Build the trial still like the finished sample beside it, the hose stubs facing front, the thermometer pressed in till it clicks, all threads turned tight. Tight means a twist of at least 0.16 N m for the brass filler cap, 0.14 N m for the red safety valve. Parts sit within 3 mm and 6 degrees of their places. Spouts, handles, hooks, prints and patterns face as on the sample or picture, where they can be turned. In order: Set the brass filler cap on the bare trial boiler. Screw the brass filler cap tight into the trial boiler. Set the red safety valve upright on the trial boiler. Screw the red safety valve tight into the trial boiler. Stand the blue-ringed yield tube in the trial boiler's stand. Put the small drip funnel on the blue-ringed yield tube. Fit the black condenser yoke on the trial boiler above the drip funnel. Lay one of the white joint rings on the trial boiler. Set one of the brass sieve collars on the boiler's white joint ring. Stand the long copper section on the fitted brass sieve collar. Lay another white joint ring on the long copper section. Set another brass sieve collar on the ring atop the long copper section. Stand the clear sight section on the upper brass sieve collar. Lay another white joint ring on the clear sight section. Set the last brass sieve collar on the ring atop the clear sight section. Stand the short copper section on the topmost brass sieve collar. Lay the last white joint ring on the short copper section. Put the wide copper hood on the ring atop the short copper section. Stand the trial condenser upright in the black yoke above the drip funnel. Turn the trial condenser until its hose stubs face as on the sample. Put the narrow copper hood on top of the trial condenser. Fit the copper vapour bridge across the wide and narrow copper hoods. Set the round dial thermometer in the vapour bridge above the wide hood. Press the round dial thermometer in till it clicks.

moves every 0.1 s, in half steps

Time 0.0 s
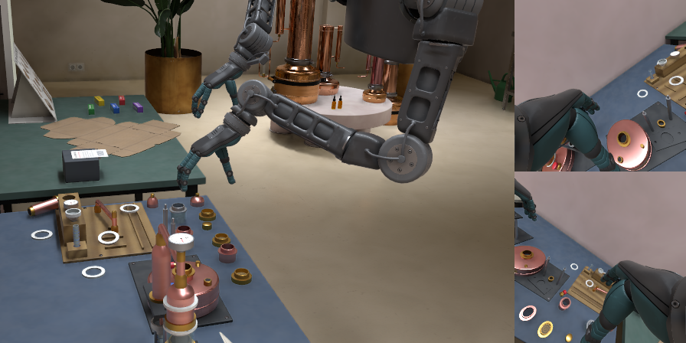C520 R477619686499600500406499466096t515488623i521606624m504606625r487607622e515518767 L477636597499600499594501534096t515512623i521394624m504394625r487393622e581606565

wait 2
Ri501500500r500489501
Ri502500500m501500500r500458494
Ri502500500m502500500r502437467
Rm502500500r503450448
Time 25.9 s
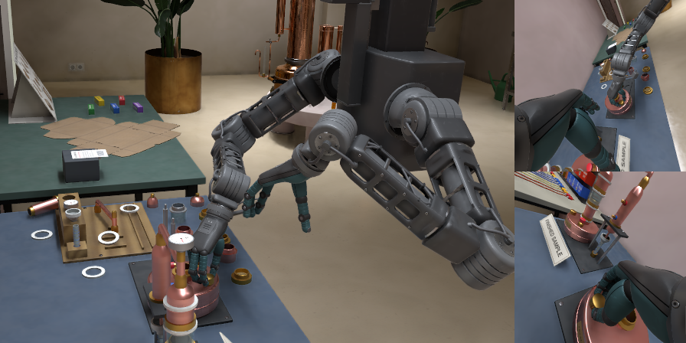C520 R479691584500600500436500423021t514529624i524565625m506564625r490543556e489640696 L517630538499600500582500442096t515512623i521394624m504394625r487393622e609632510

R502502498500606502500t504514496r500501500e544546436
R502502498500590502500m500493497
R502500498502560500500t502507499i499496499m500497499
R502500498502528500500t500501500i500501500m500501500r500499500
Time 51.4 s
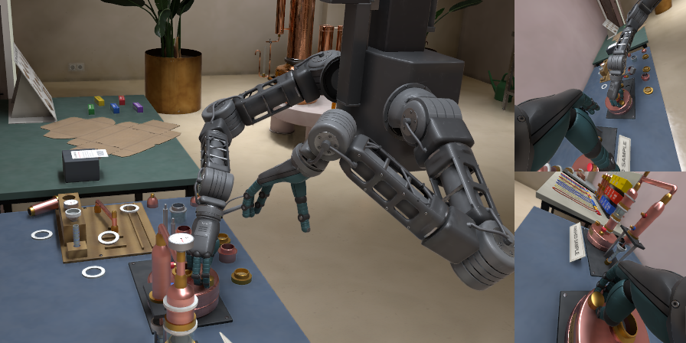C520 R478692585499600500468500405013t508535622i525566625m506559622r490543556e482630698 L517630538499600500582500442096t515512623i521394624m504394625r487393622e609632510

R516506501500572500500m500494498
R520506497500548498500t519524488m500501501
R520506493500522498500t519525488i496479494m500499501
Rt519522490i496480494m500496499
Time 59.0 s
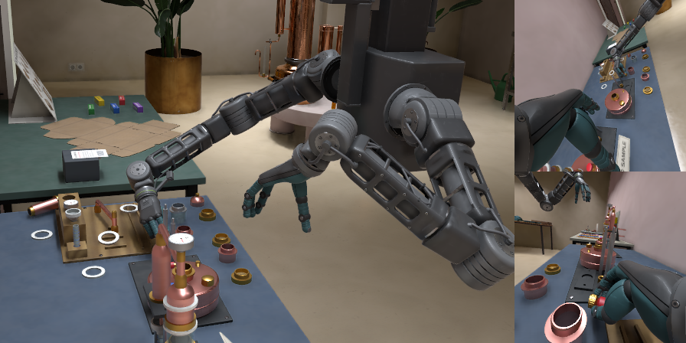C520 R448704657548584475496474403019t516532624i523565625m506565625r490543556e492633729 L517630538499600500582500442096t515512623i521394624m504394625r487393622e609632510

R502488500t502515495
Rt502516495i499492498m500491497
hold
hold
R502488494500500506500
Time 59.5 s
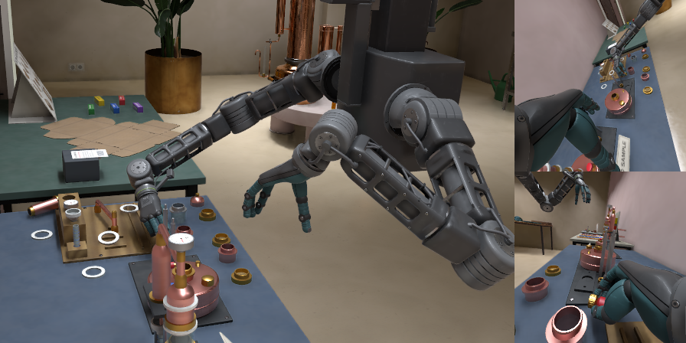C520 R448703657548584475496474403018t516532624i523564625m507565625r490543556e492632730 L517630538499600500582500442096t515512623i521394624m504394625r487393622e609632510

R506474492500500512500
R508456500501500522500
R510448508499500530500
R511448520499500536500
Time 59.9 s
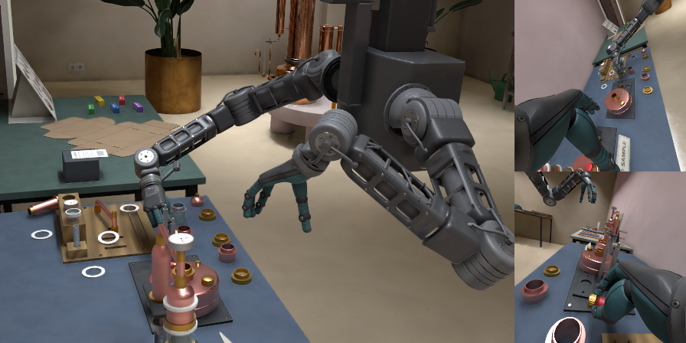C520 R449696656535590476500474403018t516532624i523564625m507565625r490543556e495627739 L517630538499600500582500442096t515512623i521394624m504394625r487393622e609632510

R511456526501500538500
R511462526501500538500
R513470520499500536500
R518478507499498538500
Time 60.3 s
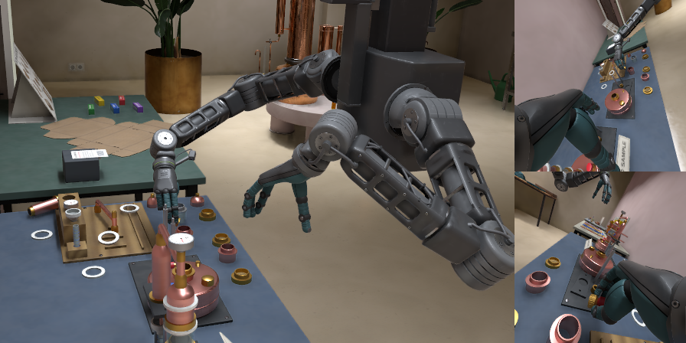C520 R450688661510597476506476403018t516532624i523564625m507565625r490543556e502619752 L517630538499600500582500442096t515512623i521394624m504394625r487393622e609632510

R524482495501498538500
R529484479501500538500e519466529
R533486467499500536500
R534488455499500536500
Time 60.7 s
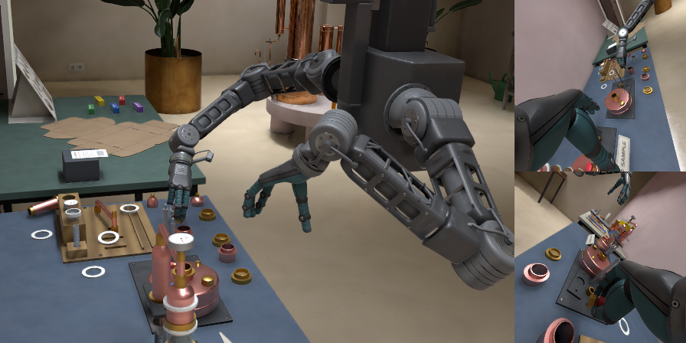C520 R455685658484596477513479403018t516532624i523564625m507565625r490543556e506613759 L517630538499600500582500442096t515512623i521394624m504394625r487393622e609632510

R536490447501500536500
R534490441501500534500
R532492441499498532500
R532494439499498530500e501542484
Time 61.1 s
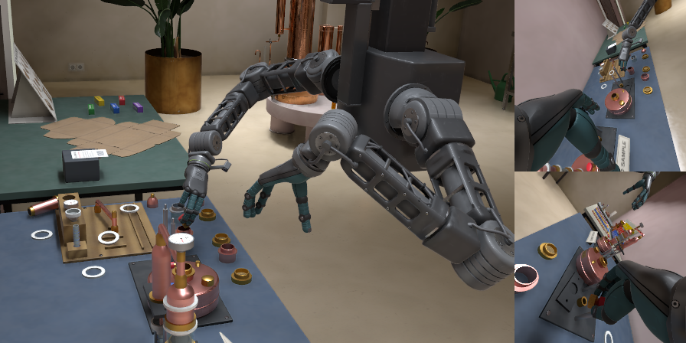C520 R461683646461589477518483403018t516532624i523564625m507565625r490543556e506614758 L517630538499600500582500442096t515512623i521394624m504394625r487393622e609632510

R532494435501498532500e511570478
R529496429501500534500e521592467
R527496425499500536500
R525498423499500538500
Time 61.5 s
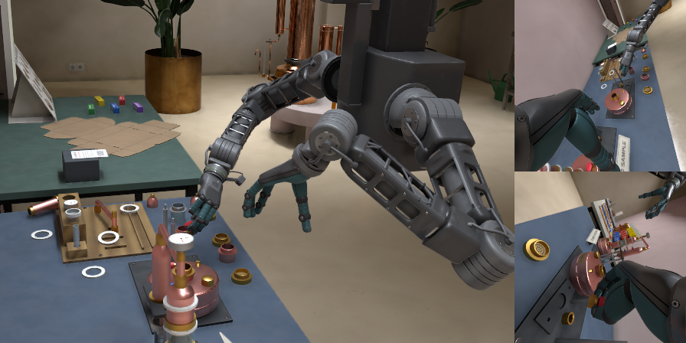C520 R466682632442578477522488403018t516532624i523564625m507565625r490543556e509630751 L517630538500600500582500442096t515512623i521394624m504394625r487393622e609631510

R523500421501500540500
R523502419501502540500
R523506417499502538500
R523508423499500534500
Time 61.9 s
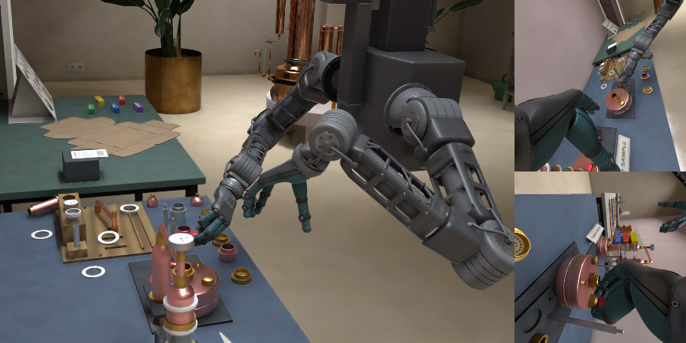C520 R470682615423560478524495403018t516532624i523564625m507565625r490543556e515649737 L517630538500600500582500442096t515512623i521394624m504394625r487393622e609632510

R518508443501498524500
R511506466501500516500
R503502484
R502500494500500502500
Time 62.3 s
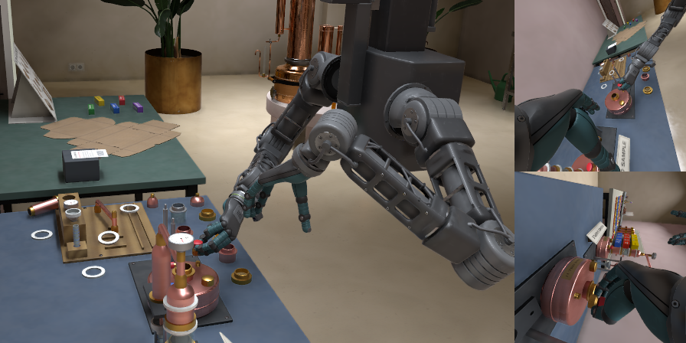C520 R473683607416550478524498403018t516532624i523564625m507565625r490543556e520657729 L517630538499600500582500442096t515512623i521394624m504394625r487393622e609632510

hold
R498500502
hold
hold
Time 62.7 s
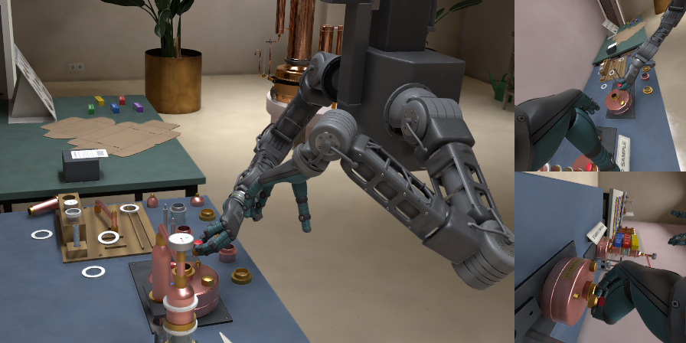C520 R473683607416550478524498403018t516532624i523564625m507565625r490543556e520657729 L517630538499600500582500442096t515512623i521394624m504394625r487393622e609632510

R502506500
R502518500502500500500
R502524500
R500524500
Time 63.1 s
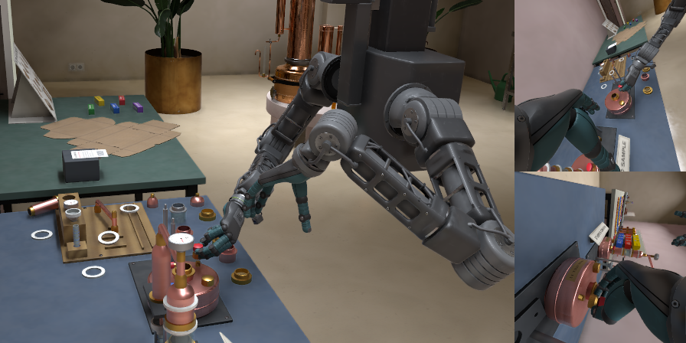C520 R473686607416550478524499403018t516532624i523564625m507565625r490543556e520657729 L517630538499600500582500442096t515512623i521394624m504394625r487393622e609632510

R500520500
R500516500
R500512500
hold
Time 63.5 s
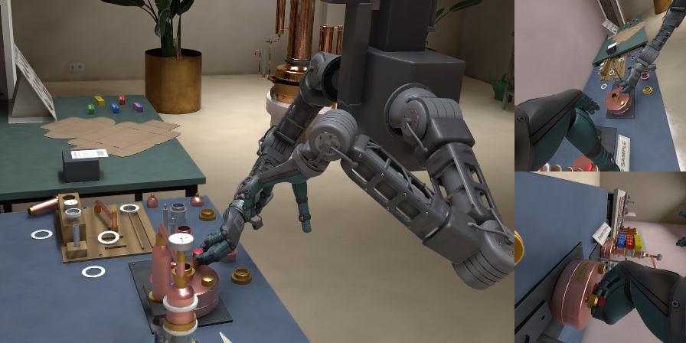C520 R473689607416550478524499403018t516532624i523564625m507565625r490543556e522658728 L517630538499600500582500442096t515512623i521394624m504394625r487393622e609632510

hold
Rt501511497i500495499m499494498
Rt500503499i500498499m500498499
Rt500499500i500501500m500501500
Rt500497500i500503500m500503500
Rt500495500i500505500m500505500
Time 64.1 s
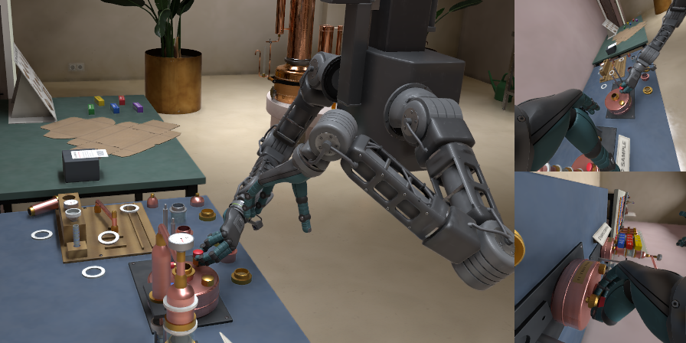C520 R473689607416550478524499403023t516529624i524567625m507567625r490543556e522658728 L517630538499600500582500442096t515512623i521394624m504394625r487393622e609632510

Rt500491500i500508500m500507500r500498505
Rt499493500i500505500m500504500r500497506
Rr500498506
R500498500500500498500r500500505
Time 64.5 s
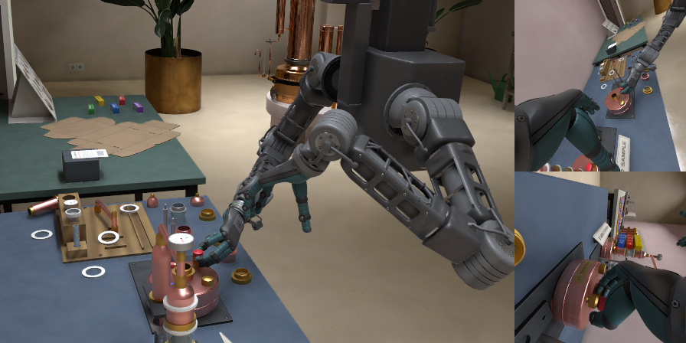C520 R473689607416551478524499403036t515522624i524573625m507572625r490540563e522658728 L517630538499600500582500442096t515512623i521394624m504394625r487393622e609632510

R498494500504500488500
R498490498505500478500
R494486498509500470500r500500501
R496486498511500464500
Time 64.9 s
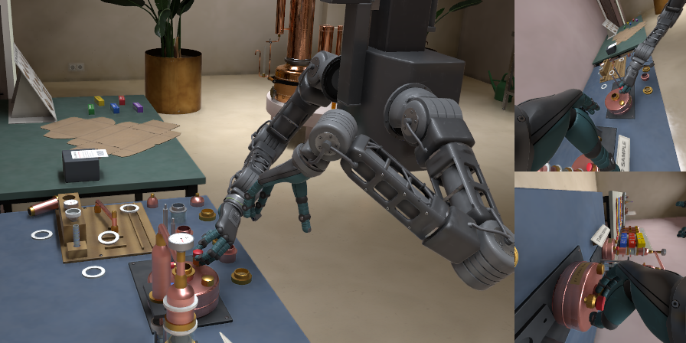C520 R473688607426564481524499403036t515521624i524573625m507572625r490541565e515655728 L517630538499600500582500442096t515512623i521394624m504394625r487393622e609632510

R496486498511498462500
R496488498511498462500
R494492498511500462500
R494494498511500460500
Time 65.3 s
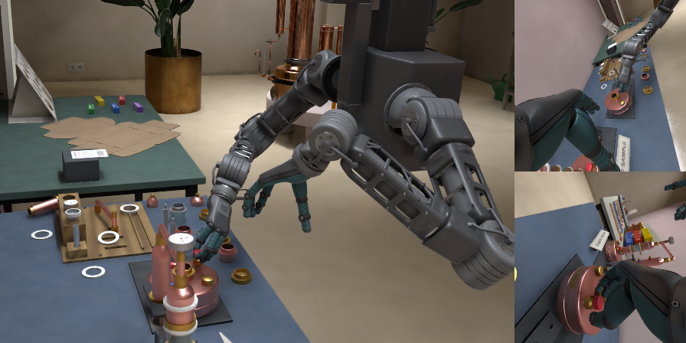C520 R472686606446583487524500403036t515521624i524573625m507572625r490540566e505649725 L517630538499600500582500442096t515512623i521394624m504394625r487393622e609632510

R494496498511500460500
R492496498511500462500
R492498498511500462500
R494498496509500462500
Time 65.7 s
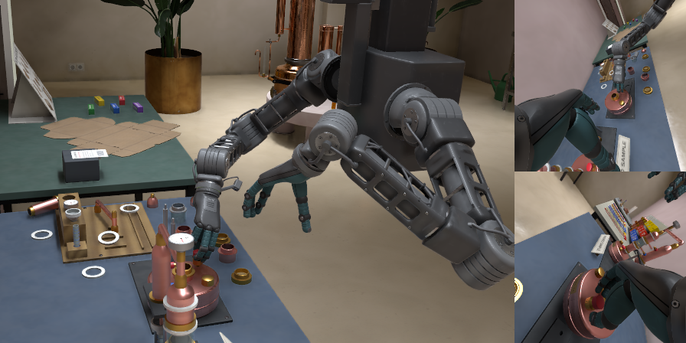C520 R472686606471595493524500403036t515521624i524573625m507572625r490540566e498645720 L517630538499600500582500442096t515512623i521394624m504394625r487393622e609632510

R494498496509500462500
R494498498511500462500
R494498498509498468500
R494498498507500474500
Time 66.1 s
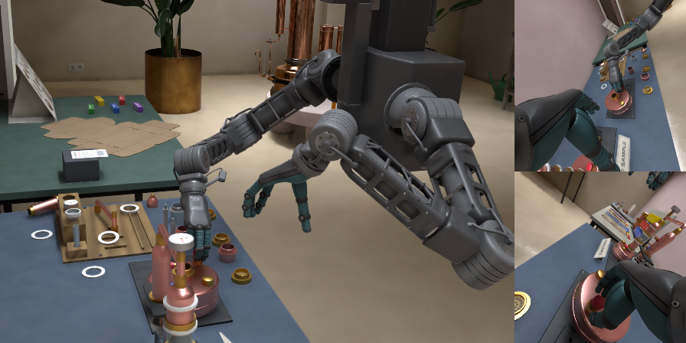C520 R472686606495600499525500403036t515521624i524573625m507572625r490540566e494643714 L517630538499600500582500442096t515512623i521394624m504394625r487393622e609632510

hold
R500500500502500494500
hold
hold
Rt500506501i500493500m500493500
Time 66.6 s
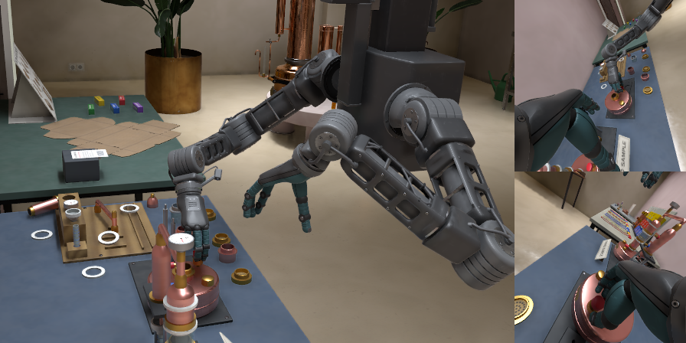C520 R472686606500600500525500403036t515521624i524573625m507572625r490540566e493643712 L517630538499600500582500442096t515512623i521394624m504394625r487393622e609632510

Rt500511501i500488500m500488500
Rt500503500i500497500m500498500
Rt500507498i500496499m500496499
Rt501511496i499495498m499495497r500500497
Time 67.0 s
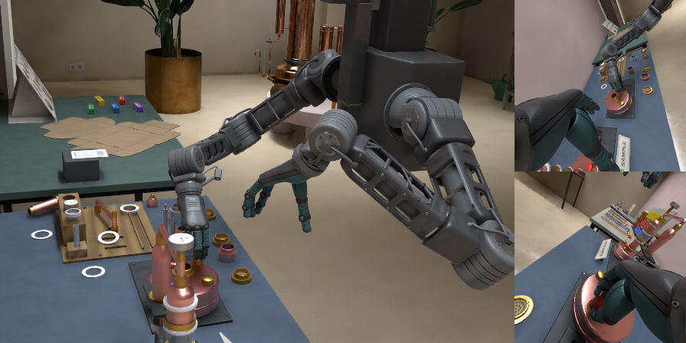C520 R472686606500600500525500403023t515528624i524565625m507566625r490540566e493643712 L517630538499600500582500442096t515512623i521394624m504394625r487393622e609632510

Rt501516495i499492498m499491497
Rt501512497i499494499m500493498r500500497
Rt501509498i499496499m500495499r500500497
hold
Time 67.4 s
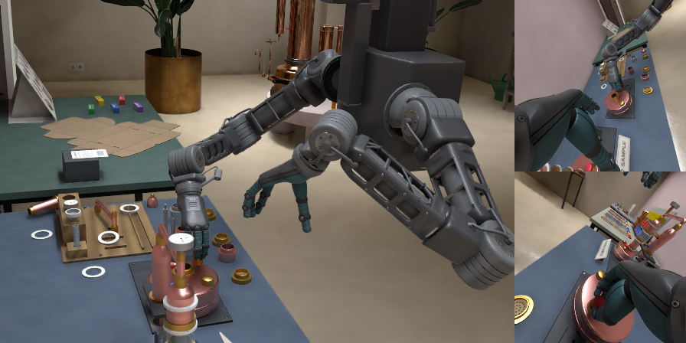C520 R472686606500600500525500403019t515530624i523563625m506564625r490541562e493643712 L517630538499600500582500442096t515512623i521394624m504394625r487393622e609632510

Rr500500497
R498500500500506500500t500510498i500496499r500501497
R498502500500528500500
R498502500500552502500
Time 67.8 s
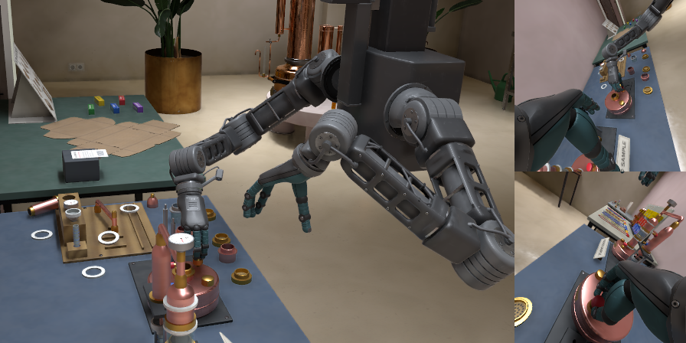C520 R472686606500600500517500402018t515530624i524563625m506564625r490541558e494643713 L517630538499600500582500442096t515512623i521394624m504394625r487393622e609632510

R500502500500578502500t501510497m500495498r500501498
R500504500500594500500t501512497i499495499m500494498
R500504500500602500500t501513496i499494498m500494497
R498502498500606502500t501514496m500493497r500501499
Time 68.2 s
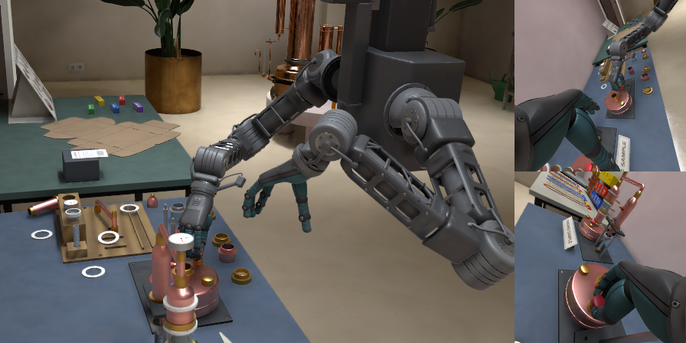C520 R472686606500600501458501409018t515531624i524563625m506563625r490542556e501649715 L517630538499600500582500442096t515512623i521394624m504394625r487393622e609632510

R498502498500608502500
R498502500500608502500
R498502500500606500500
R498502500500602502500
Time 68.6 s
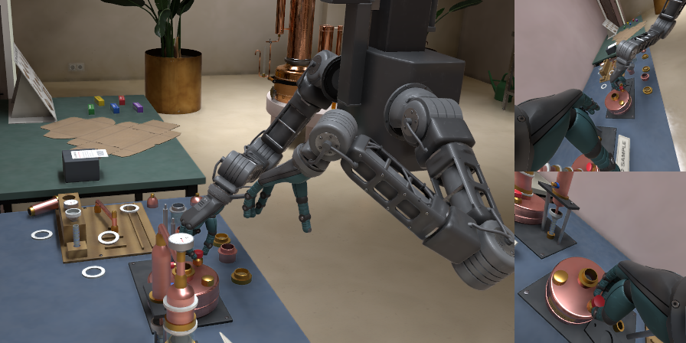C520 R472686606500600500408500462018t514530624i524562625m506563625r490543556e511660703 L517630538500600500582500442096t515512623i521394624m504394625r487393622e609632510

R498502500502588502500
R498502500502568502500t502510497i499496499m500496498
R498500500502540500500t501503500i500499500m500499500
Rt500499500i500502500m500501500
